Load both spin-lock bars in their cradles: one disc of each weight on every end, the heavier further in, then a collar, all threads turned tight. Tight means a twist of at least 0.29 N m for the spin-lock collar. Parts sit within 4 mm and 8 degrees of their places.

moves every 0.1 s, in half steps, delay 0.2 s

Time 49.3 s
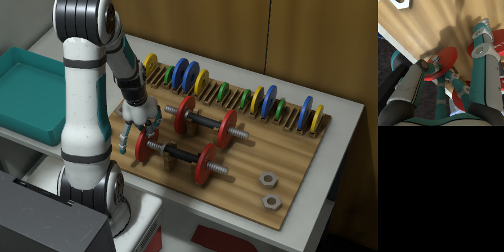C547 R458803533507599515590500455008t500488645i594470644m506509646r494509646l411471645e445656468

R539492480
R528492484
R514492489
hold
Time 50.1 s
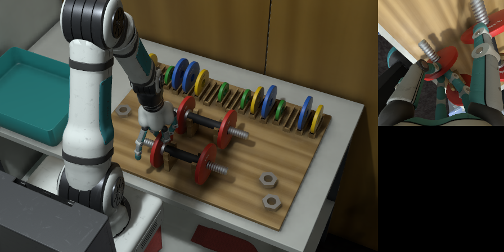C547 R469803528507599515590500455007t500488646i594470644m506509646r493509646l411471645e450655465

Rt500499500m501500500r499500500
hold
R501492496t500500499m500500499r499501499
R501484496t500500499m500501499
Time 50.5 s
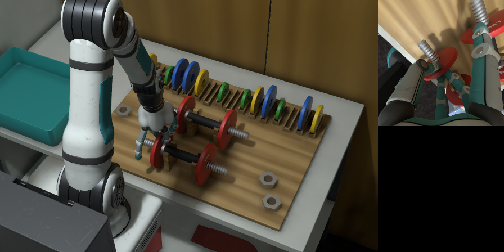C547 R469804528507599515589500455010t500486646i594470644m507510646r493510646l411471645e450656466

R501472496t500498499i501500499m502503499r498503499l498499499
R500464500t500497499m503504500r497504500
R505466517r498503500
R512474539t500498501i510497494m502503501r498503501l490497494
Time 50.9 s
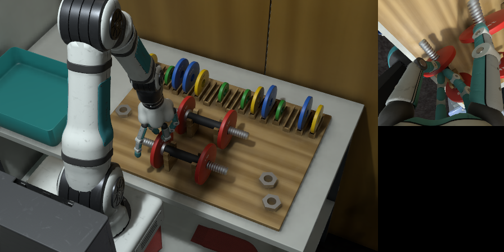C547 R469799528507599515589500455015t500483646i594470643m508512645r491512645l410471644e449654463

R520482568i513496491l484495490
R525488590501500498500i511496492
R527494600i508497493m501501500l491497494
R528496602503500500500l493498495
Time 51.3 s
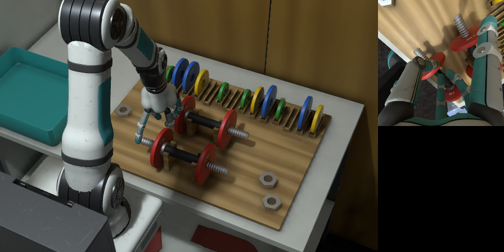C547 R471795536507599515589500455022t500481646i603467638m510515646r489515646l401468639e449655464

R528498602i507498494l494498495
R529498601i504499496l495498496
R529496601504500498500i504499496
R528496602i502499498
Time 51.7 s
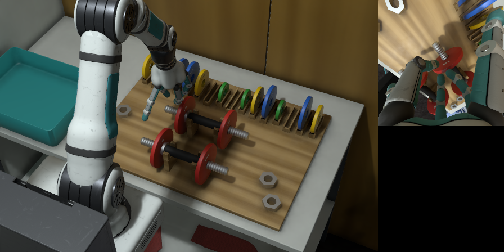C547 R478794562508599515589500455023t500481646i610464632m511516646r489515646l389464631e453663478

R526498601
R528500602504502498500
R528506602506502499500
R525510595
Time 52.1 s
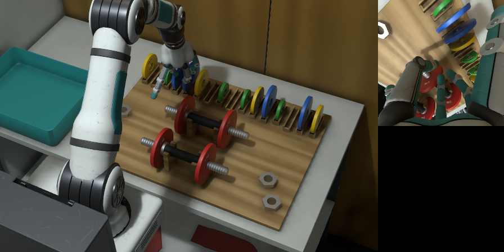C547 R484794582508598516589500455023t500481646i613463629m511516646r489515646l387463629e457674491

R522518577
R517524558
R510520532
R504514511
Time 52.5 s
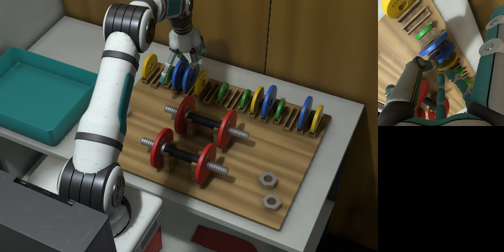C547 R490798605509598517589500454023t500481646i613463629m511516646r489515646l387463629e460690503

R502506501
R501502498
hold
hold
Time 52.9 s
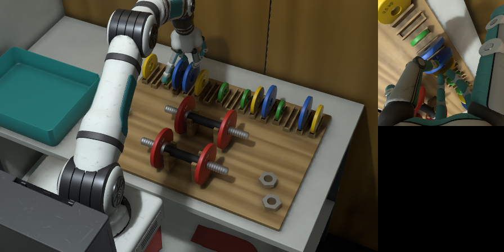C547 R490801608509598518589500454023t500481646i613463629m511516646r489515646l387463629e461696507

hold
R500510497
R498522496501498498500t500501500m500499500r500499500
R498528496t500505500m498496500r502497500
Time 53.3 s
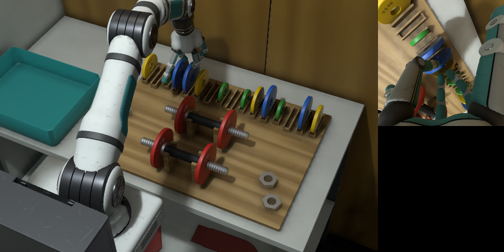C547 R490801608509598518589500455023t500481646i613463629m511516646r489515646l387463629e461696507

R499526494
R501516496t500505500m497496500r503497500
Rt500505500m497496500r503496500
Rt500505500m497496500
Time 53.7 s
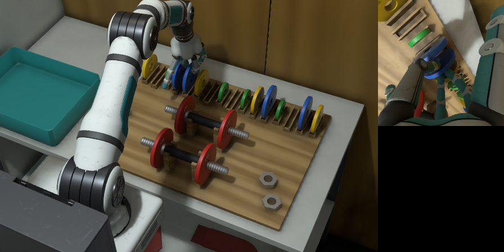C547 R490807608509598519589500455017t500485647i613463629m510514646r490513646l387463629e461698508

Rt500501499m499499499r500499499
Rt500511493i498501501m494492494r506492494l502501502
Rt500521484i496502504m489484487r511484487l504502504
R500494497t500528479i494502505m486479483r515479483l507502506
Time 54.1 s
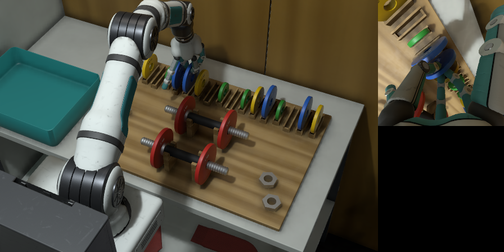C547 R490808608509598519589500455012t500487647i613463629m508512647r492512647l387463629e461699508

R500484497t500526480i494502505r513480484l507502506
R500470497i494502505l506502505
R500456497i494502505m488480484l506502505
R496450492i494502504l505502504
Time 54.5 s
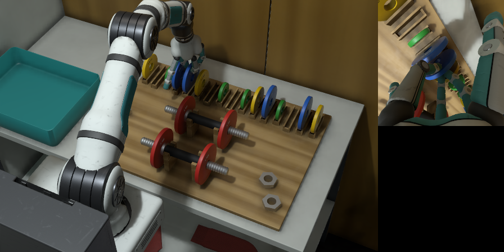C547 R490807607509598518589500455008t500489645i606466635m506511645r493510645l394465635e461698508

R486456473i494502504
R472466452i495501503
R457478432i494502504l501500501
R448486419499500502500
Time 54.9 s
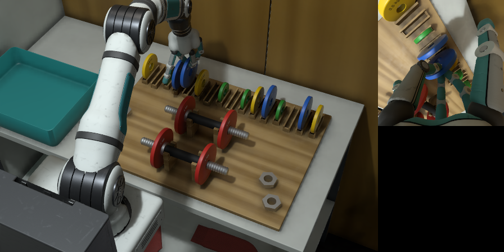C547 R488799604509598519589500455008t500489645i599468640m506511645r493510645l399467639e460692505

R446492415
R447496413
R449502414497502500500
R455510419m489479484r512480484
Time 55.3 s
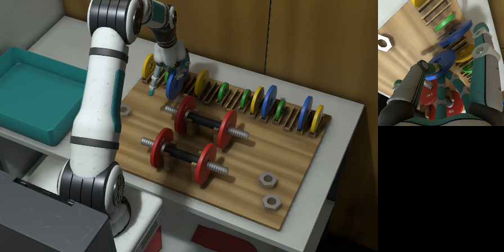C547 R478798589509598519589500455008t500489645i594470643m506511645r493510645l400468640e454678495

R466518437499500502500
R480520458
R493516477
R500508490
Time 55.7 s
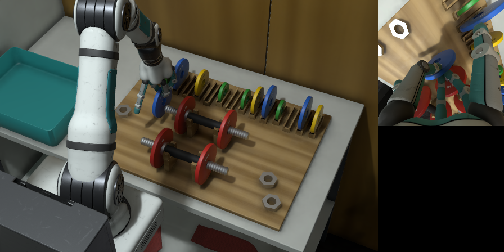C547 R467802572509598518589500455008t500489645i594470644m506510645r493510645l400467640e450670488

R501500496
R501496496
hold
hold
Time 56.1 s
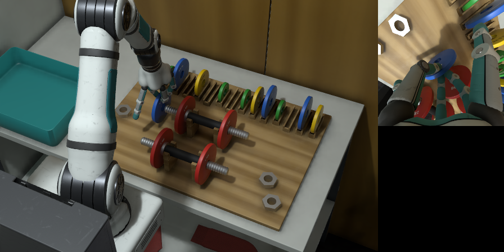C547 R467804570509598518589500455008t500489645i594470644m506510645r493510645l400467640e450670489

hold
R507496495i500500499m490478484r511479484
R512496492
R516494490i499500500
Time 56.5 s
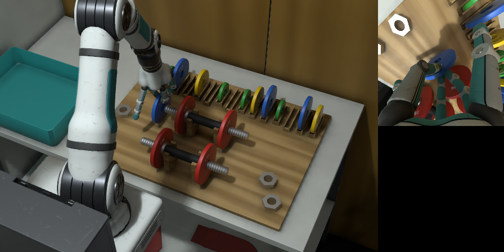C547 R467805570509598518589500455008t500489645i594470644m506510645r493510645l400467640e450670489

R517492488i496501502
R517494488500500497500
R517494488498500496500
R523494488495500491500
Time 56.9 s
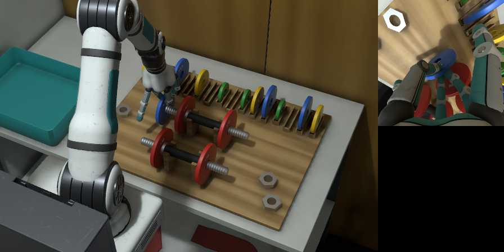C547 R470805569509598517589500455008t500489646i592470644m507510645r493510645l400467640e451670488

R531494484494500485500
R525494485494500488500
R517494488495500491500
hold
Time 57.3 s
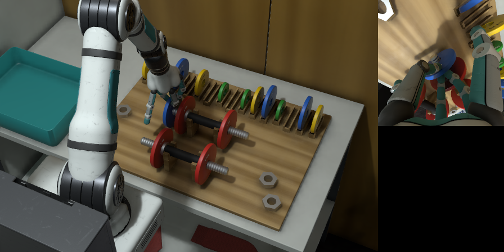C547 R476805566516598514589491455008t500489646i589471645m507510645r493510645l400467640e452670488

hold
R501494496
hold
R503498497t500520486m492484489r508484489
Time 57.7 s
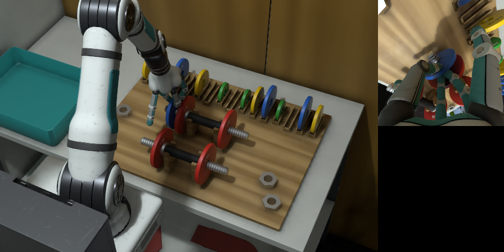C547 R477805565519597512588488455008t500489646i589471645m507510645r493510645l400467640e452670488

Rt500507496m498494497r503494497
R501500496t500499500m501500500r500501500
hold
R501500496t500500499m500501499r499501499
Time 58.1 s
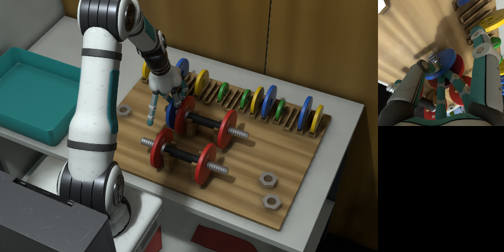C547 R477805565519597512588488455009t500487646i589471645m507511646r493510646l400467640e452670488

R501494496t500500499m500500499
R501486496t500498500m502502500r498503500
R501480498t500493500i508497496m505506500r495507501l496499497
R501476498t500488500i513496492m508509500r492511501l493498495
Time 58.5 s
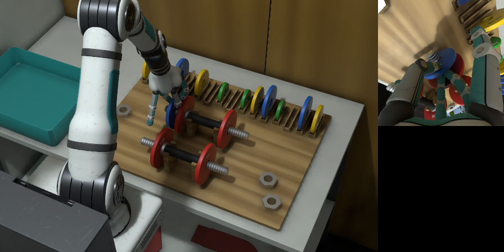C547 R477805565519597512588488455013t500486646i589471645m508512646r492511645l400467640e452670488

R501476498t500488501i516495489m509510501r490514501l493498494
R504480495t500489501i515495489m508510501l493498494
R507484495496500499500t500489501m507509501r493509501l493498494
R511486493490502500500t500489500i507498495m506509500r492511501l494498495
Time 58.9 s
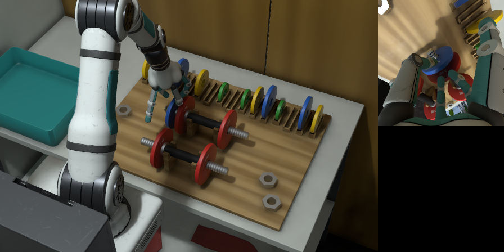C547 R477800565519597512589488455035t500475646i601467639m515520646r485521646l395466636e451668486

R513492493486502499500i503499497m504506500r494508500
R518498491484502497500r498503500
R518504491484502497500i502499498
R513510493487502500500i502499498r501499500
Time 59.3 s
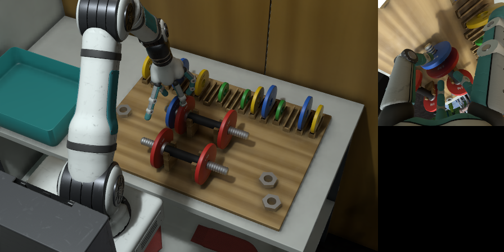C547 R479798564520598506588485455061t500462647i612464630m522530646r476532647l388464630e452668486

R507528495i504499496
R504544495i501500499
R511540493i501500499
R519526490500500500500
